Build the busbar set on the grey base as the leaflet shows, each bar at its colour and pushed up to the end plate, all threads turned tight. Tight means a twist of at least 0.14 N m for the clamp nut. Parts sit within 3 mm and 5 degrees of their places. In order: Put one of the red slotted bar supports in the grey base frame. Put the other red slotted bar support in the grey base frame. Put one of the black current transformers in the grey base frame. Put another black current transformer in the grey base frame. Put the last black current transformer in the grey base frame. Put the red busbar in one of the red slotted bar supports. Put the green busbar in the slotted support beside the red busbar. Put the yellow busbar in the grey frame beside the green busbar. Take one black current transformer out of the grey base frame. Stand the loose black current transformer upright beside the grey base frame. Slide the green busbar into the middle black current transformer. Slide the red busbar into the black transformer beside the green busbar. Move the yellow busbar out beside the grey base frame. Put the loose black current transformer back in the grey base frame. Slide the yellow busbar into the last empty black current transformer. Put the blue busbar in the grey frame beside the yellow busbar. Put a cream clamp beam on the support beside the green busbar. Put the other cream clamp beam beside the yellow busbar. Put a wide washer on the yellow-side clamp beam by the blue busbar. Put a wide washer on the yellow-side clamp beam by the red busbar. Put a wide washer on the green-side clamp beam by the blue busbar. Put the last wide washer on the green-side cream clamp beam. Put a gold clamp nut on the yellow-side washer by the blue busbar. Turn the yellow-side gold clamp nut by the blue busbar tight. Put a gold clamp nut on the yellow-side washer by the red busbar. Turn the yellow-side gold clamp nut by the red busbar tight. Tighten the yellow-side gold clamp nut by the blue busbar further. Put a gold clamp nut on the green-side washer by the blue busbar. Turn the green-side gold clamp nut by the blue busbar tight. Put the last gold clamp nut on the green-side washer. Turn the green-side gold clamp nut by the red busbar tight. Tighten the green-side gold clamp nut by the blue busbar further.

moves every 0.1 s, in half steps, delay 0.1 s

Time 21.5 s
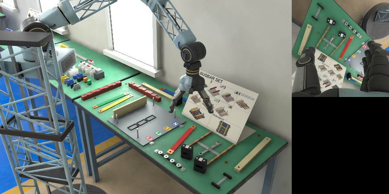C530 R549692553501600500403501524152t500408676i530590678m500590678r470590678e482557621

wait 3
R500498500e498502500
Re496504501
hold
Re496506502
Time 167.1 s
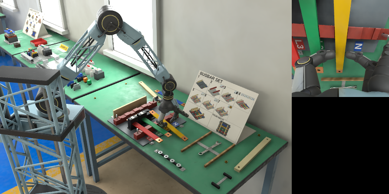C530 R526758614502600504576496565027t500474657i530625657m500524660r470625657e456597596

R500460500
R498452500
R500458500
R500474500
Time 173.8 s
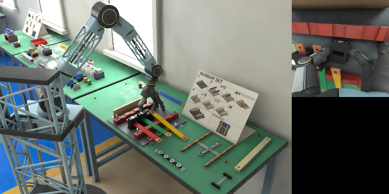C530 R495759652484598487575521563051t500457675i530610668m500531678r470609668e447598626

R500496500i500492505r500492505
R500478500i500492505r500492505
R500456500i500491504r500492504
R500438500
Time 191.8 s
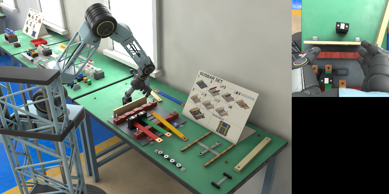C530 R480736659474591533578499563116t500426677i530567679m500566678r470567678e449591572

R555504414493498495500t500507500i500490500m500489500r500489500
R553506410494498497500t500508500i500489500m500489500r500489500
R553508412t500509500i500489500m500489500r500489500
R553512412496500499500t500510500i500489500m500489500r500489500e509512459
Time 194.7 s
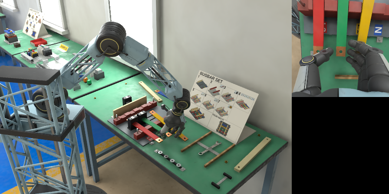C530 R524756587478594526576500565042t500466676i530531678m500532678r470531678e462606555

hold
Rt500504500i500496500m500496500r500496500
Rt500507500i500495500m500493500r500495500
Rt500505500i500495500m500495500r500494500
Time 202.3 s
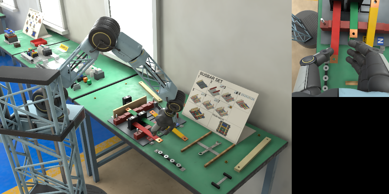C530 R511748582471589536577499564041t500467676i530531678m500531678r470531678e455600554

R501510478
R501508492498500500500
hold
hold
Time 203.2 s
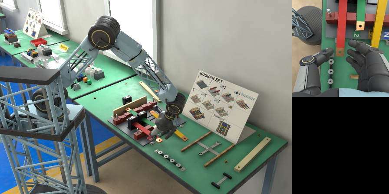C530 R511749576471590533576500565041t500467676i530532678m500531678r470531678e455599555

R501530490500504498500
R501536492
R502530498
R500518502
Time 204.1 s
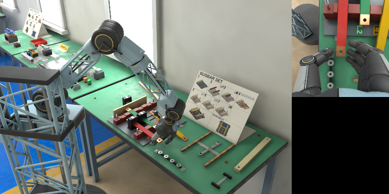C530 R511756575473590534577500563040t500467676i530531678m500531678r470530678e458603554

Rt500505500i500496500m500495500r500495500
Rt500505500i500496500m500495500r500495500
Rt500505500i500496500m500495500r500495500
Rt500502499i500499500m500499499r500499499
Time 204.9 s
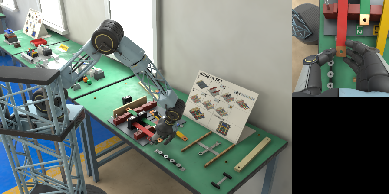C530 R511756575473590534577500563024t500478674i530520677m500526678r470517676e458603554

Rt500516494i500492498m500483495r500494499
Rt500514495r500497500
hold
Rt500512496m500483495r500501500
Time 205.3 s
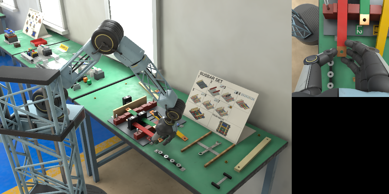C530 R511756575473590534578500563024t500479674i530521677m500527678r470512675e458603553

R498500500502500502500t500509497i500494498m500485496r500502501
R495500507504498503500t500508498m500487497r500503501
R490502513507496505500t500507498i500496499
R486504520509496509500t500507498m500488497r500502501
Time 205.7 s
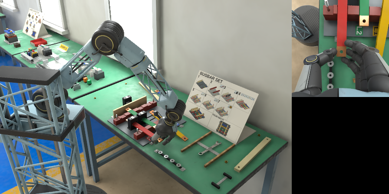C530 R510756576471589536577499564025t500478675i530520677m500526678r470515676e459604552

R487504522511496511500t500506498i500497499m500490497r500502501
R488504520511498509500t500505498i500498499m500491498r500502501
R492504515507498505500m500492498r500502500
R495502507504498503500t500504499i500499500m500490498
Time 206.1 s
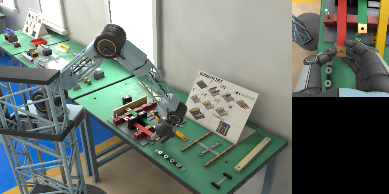C530 R508757580466584542576499565025t500477675i530520677m500526678r470516677e461607550

hold
Rt500506498i500498499m500490497
Rt500506498i500499499m500491497
hold
hold
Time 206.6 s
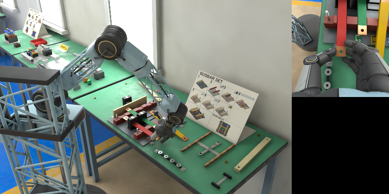C530 R508757580464583542576499565025t500477675i530519676m500526678r470517676e462608550

R496502502t500507498i500499500m500490497r500499500
R494502503500502500500t500508498m500489497
R495502505
R495502505t500507498e500494514
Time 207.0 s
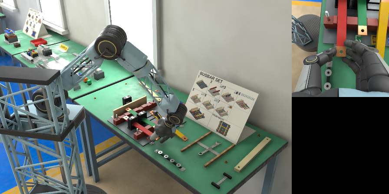C530 R507757580465583543576499565025t500477675i530518676m500526678r470517676e462608550

R491502507t500506498m500490497e501492522
R489502511500500500500m500491498e501492522
R488502514t500505499r500501501e500494516
R487502512
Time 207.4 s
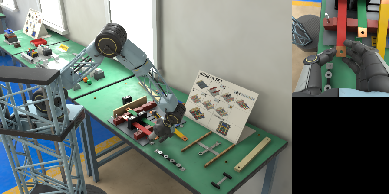C530 R506757582465583543576499564025t500477675i530518676m500526678r470517676e462607553

Rt500504499i500501501m500490498
R497500504m500492498
Rt500503499
Ri500502501m500493498r500501500
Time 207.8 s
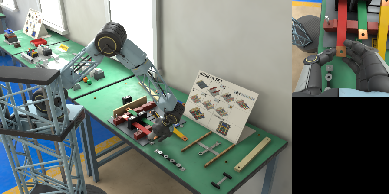C530 R505757583465583543576499564025t500477675i530518676m500526679r470518677e461606554

Rt500502499
Ri500503501
Rr500501500
Rt500504499i500502501m500492498
R497502504t500506499i500501501m500491498r500499500
R488504514
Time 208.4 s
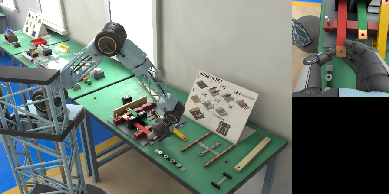C530 R505757583465583543576499564026t500476675i530518676m500525678r470519677e461606554

R479504525
R474502532m500492498
R472502532t500504499m500493498
R470504532500498500500t500502499r500501500
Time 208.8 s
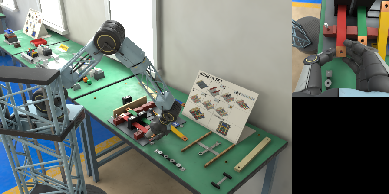C530 R501757588465583543576499564025t500477676i530518676m500525679r470518677e460604556

R472506530i500503501m500494499
R477506525t500502500
R484504518t500503499
R488504514t500504499i500502501m500492498
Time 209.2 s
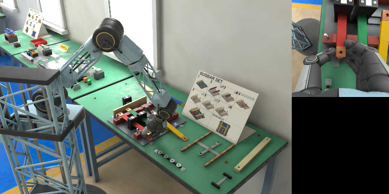C530 R496757593465583543576498565026t500476676i530517676m500525679r470519677e459602558

R489504511
hold
R495504505
hold
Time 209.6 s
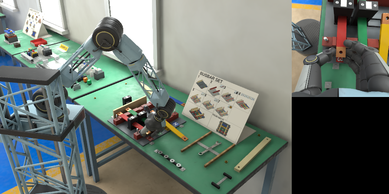C530 R495757595465583543576498565026t500476676i530517676m500525679r470519677e458602558

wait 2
Rt500502499i500501500m500496499
Rt500499500i500499500m500499500
Ri500501500m500501500r500501500
Rt500499500
Rt500499500i500502501m500501500r500502500
Rt500498500i500503501m500501500r500502500
Rt500496500i500506501m500504500r500504500
Rt500497500i500507501
Ri500507502m500502500
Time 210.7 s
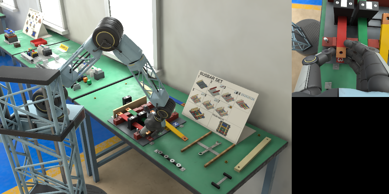C530 R495757595465583543576498565033t500472676i530518675m500529679r470522677e458602558

Ri500507502m500499500
R504496498i500507502
R509486493i500507502
R511478489i500503501r500502500
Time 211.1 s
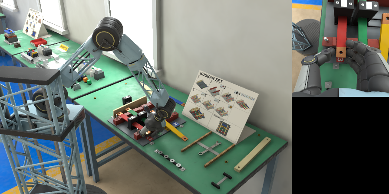C530 R495757594465583543576498565034t500471676i530525677m500529679r470524677e458602558

R510478487r500503501
R509484491i500500501m500499500
Ri500500501m500499499
Rr500501500
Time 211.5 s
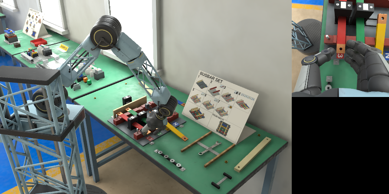C530 R497753592465583543576499565034t500471676i530527678m500528679r470526678e456600558

Rr500501500
Ri500501500
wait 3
R515486508498500496500t500496500i500503500m500503500r500504500
R533472518493500493500t500494500i500505500m500505500r500506500
R551466532488500487500r500505500
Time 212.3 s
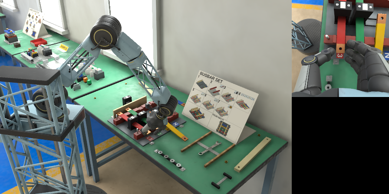C530 R498752593466584542576498565034t500470676i530528678m500528678r470528678e456599559

R566472544484500484500
R578482554479500481500
R580492558477500477500
R574496557477500475500
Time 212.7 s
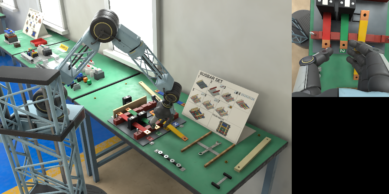C530 R514746602477592530576497565043t500465676i530532678m500532678r470532678e455595574

R565498550479500475500
R545508534483500478500
R525518519488502485500
R509514507
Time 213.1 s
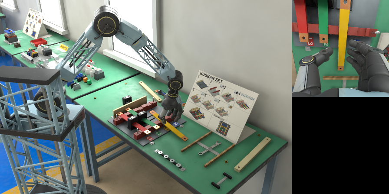C530 R526746611491598518575495566044t500465676i530532678m500532678r470533678e454595585

hold
hold
hold
R500500500
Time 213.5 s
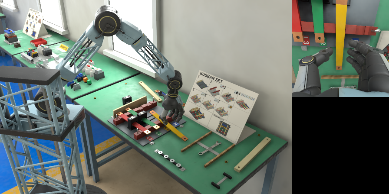C530 R528748612493599516576495565044t500465676i530532678m500532678r470533678e455595587

hold
hold
R500516500500498500500
R500532500498498500500
R500540500498500502500
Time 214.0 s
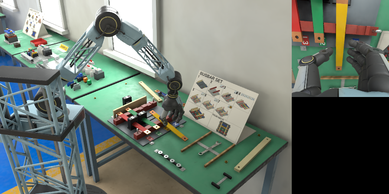C530 R528750612493599515575495566044t500465676i530532678m500532678r470533678e456596587

R498540502498500502500t500502500i500498500m500498500r500498500
R498536500498498502500t500505500i500495500m500495500r500494500
R498530500t500509500i500491500m500492500r500491500
R500514500498500500500t500511500i500490500m500490500r500489500
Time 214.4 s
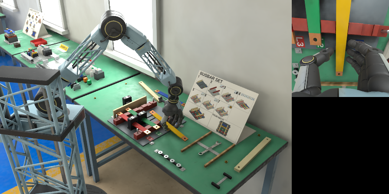C530 R527759612491599514575497567038t500468676i530529678m500529678r470529678e461601588

R500504500t500501500i500499500m500499500r500499500
Rt500505498i500498499m500498499r500497499
Rt500514494i500494497m500494497r500494497
Rt500523491i500489496m500489496r500488496
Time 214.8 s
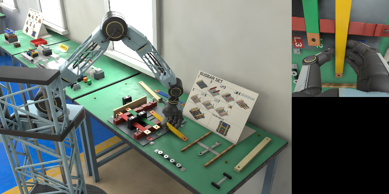C530 R528760612491599513575498566027t500474675i530524678m500524678r470524678e462602589

Ri500489497m500489497r500488496
Rt500522492i500488497m500488497r500487496
hold
hold
Rt500521491i500488496
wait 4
R500496500
hold
hold
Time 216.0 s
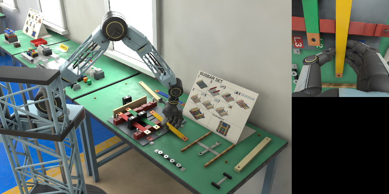C530 R528760612491599513575498566024t500476675i530523678m500523677r470523678e462602589

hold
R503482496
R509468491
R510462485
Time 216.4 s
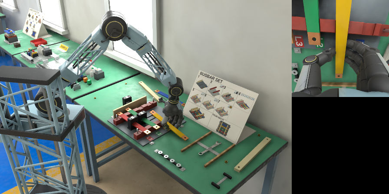C530 R528758611491599513575498566024t500476675i530523678m500523677r470523678e461601589

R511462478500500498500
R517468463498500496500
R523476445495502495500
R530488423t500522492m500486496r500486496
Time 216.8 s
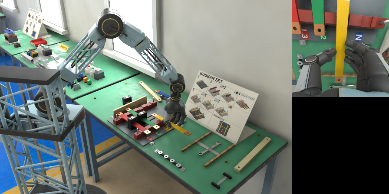C530 R532751603494599511575497566019t500479674i530517676m500521677r470524678e458598586

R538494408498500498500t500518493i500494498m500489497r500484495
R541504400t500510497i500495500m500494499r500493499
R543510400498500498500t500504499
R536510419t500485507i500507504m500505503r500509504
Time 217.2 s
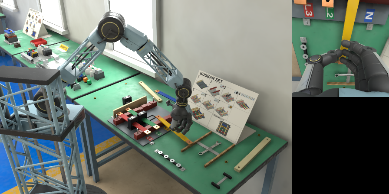C530 R539750585495599510575497566000t500495668i530510674m500513675r470508674e460600579

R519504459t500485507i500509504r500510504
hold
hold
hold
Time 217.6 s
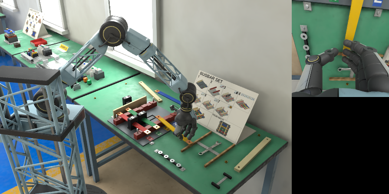C530 R543751577495599510575497566012t500482675i530517678m500517678r470517678e463603574

R493488511500496500500t500498500i500501500m500501500r500501500
R483474524498490500500t500495500i500505500m500505500r500505500
R468474549496482501500t500492500i500508500m500508500r500508500
R455486570496476502500t500489500i500510500m500510500r500510500
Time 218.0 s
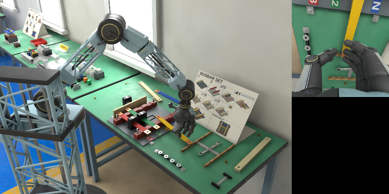C530 R541748580495599509572497570019t500478675i530520678m500520678r470520678e461601576

R448490583494472503500t500488500i500511500m500511500r500511500
R442488584494472503500i500509500m500509500r500509500
R443486586496472501500
R443488586496474501500
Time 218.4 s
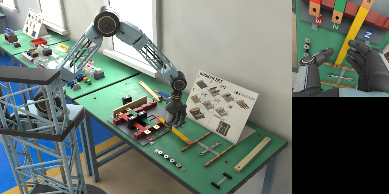C530 R528745600493600503554501584044t500466676i530533678m500533678r470533678e453594587

R443488586496476501500
R441488586496478501500
R440488584496478502500
R440488584496478502500
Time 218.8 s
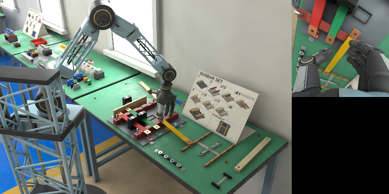C530 R517743617492600499540504591045t500465676i530534678m500534678r470534678e448590594

R440490584496478501500
R438492583496476501500
R438492583496476501500
R438492581496476499500
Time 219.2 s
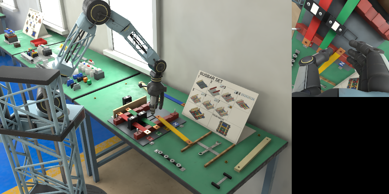C530 R502741637493600494522507597045t500465676i530534678m500534678r470534678e439586605

R436492583496474499500
R434494581496472499500
R434496581496470499500
R434496579494468499500
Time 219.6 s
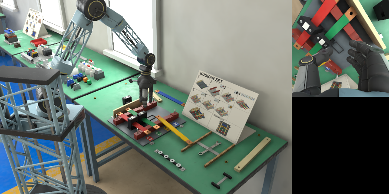C530 R491740653496599490504510599045t500465676i530534678m500534678r470534678e434584612

R432496579494464499500
R430498580496462497500
R429500576496458497500e474500536
R429500576493456495500e474500536
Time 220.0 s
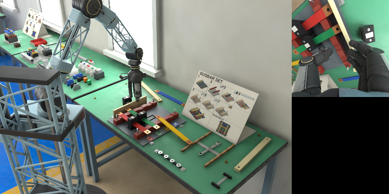C530 R476739670501599485477515596045t500465676i530534678m500534678r470534678e427583621

R435500571495456495500
R440502562495458495500
R455510542498468496500
R473518526498480498500
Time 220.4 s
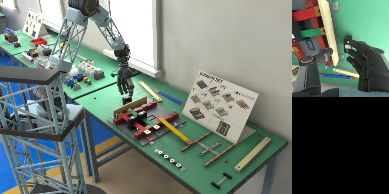C530 R463740684510598483449520584045t500465675i530534678m500534678r470534678e422584629

R489514509
hold
R500498500502500500500
hold
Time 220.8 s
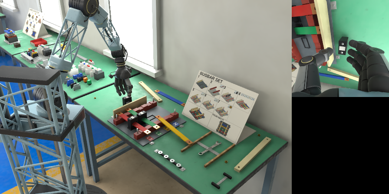C530 R460742686512598483444521580045t500465675i530534678m500534678r470534678e421585632

hold
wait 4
R500502500
hold
hold
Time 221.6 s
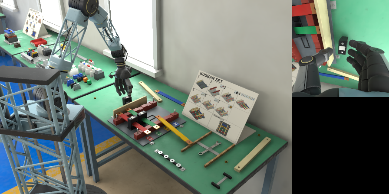C530 R460742686512598483444521580045t500465675i530534678m500534678r470534678e421585632

hold
R500514500
R500530500
R500540500
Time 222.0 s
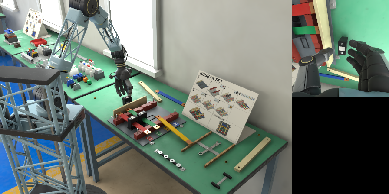C530 R460745686512598483444521580045t500465675i530534678m500534678r470534678e422586634

R500540500t500501500i500498500m500499500r500499500
R500536500t500504500i500495500m500495500r500495500
R500528500t500508500i500492500m500492500r500492500
R500514500t500511500i500490500m500489500r500490500
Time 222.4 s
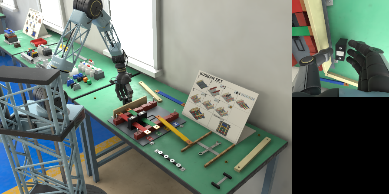C530 R461753686512598483444521580038t500468675i530529678m500530678r470530678e425590639

Rt500502500i500499500m500499500r500499500
R500500500t500508498i500496499m500496499r500496499
Rt500516494i500492497m500492497r500492497
Rt500522491i500488496m500488496r500488496
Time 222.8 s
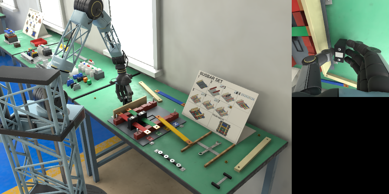C530 R461753686512598483444521580028t500474675i530525678m500526678r470525678e425590639

hold
Rt500520492i500487496m500487496r500487496
Ri500486496
Rt500519493
Ri500487496m500487496
hold
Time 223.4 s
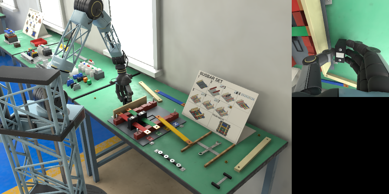C530 R461753687512598483444521580025t500476674i530524678m500525677r470524677e425590639

hold
R500482500
R500464500
R502454498
R501452496
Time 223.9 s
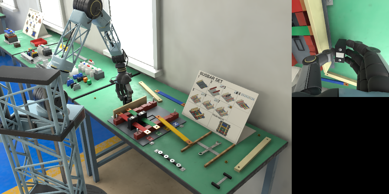C530 R461750687512598483444521580025t500476674i530524678m500525677r470524677e424589637

R509450489498498500500
R513446478498496500500
R527442462500496500500
R540442448500496500500
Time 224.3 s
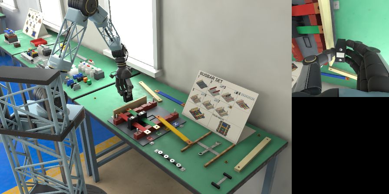C530 R462739684512598483443521579024t500476674i530524678m500524677r470524677e420583629

R554456436
R564476431
R567494429
R567506429
